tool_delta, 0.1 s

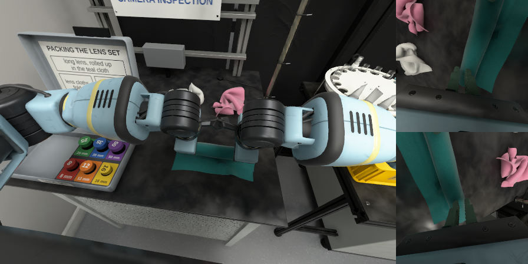R 120 399 281, 4 91 42, 14 -42 90, 14. L -16 400 306, 7 91 42, -14 42 -89, 14. Base. Head 8 50. Camera 458, 0 77 64, 100 0 0

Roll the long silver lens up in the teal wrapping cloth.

R500500502500500500500 L500500502500500500500 B500500500
